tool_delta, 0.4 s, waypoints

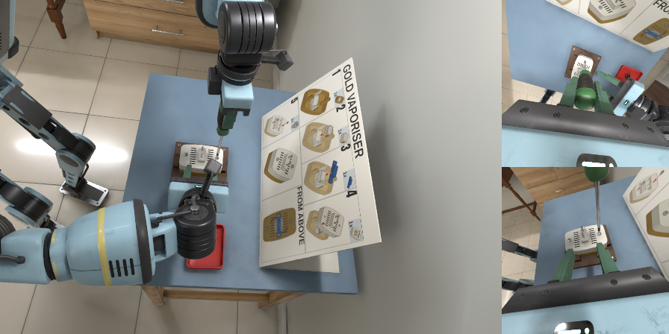R 9 664 335, 1 58 82, 100 0 -2, 42. L 50 530 396, -1 100 0, 11 0 -99, 29. Camera 758, 16 87 47, 98 -18 0

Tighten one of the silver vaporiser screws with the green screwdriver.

R500500500 L499498500500501391472
